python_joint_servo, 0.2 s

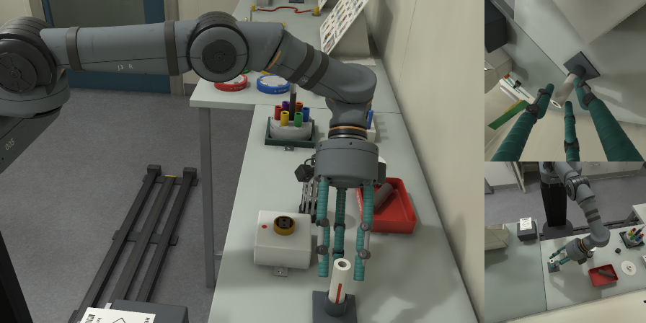R joints 4 -17 80 38 -73 95 0, 713 -106 84, -1 -71 -71, 0 71 -71, 46. Torso joints 832. Base. Camera 619 -633 613, -10 83 -54, 99 12 1
arm.servo_j([0.070, -0.295, 1.404, 0.659, -1.270, 1.650, 0.007])
arm.gripper.move(0.046)
torso.move(0.832)
base.move(0.000, 0.000, 0.000)

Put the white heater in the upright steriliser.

arm.servo_j([0.081, -0.307, 1.377, 0.683, -1.257, 1.643, -0.010])
